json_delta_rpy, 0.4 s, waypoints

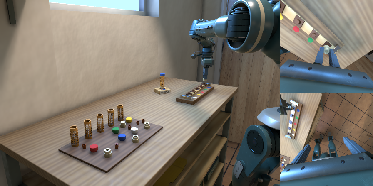R 399 -121 377, 0 0 -100, 0 -100 0, 110. L 607 111 88, 0 -1 -100, 98 -18 0, 18. Base. Camera -690 648 392, 95 -9 -29, -10 -100 0

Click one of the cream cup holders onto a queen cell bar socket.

{"right": {"position": {"x": 0.0, "y": 0.0, "z": -0.1}}, "left": {"position": {"x": 0.6, "y": -0.1, "z": -3.8}, "rotation": {"roll": 0.0, "pitch": -0.2, "yaw": 0.0}, "grip": 0.14}, "base": {"forward": -0.1, "left": 0.0, "turn_left": 0.0}}
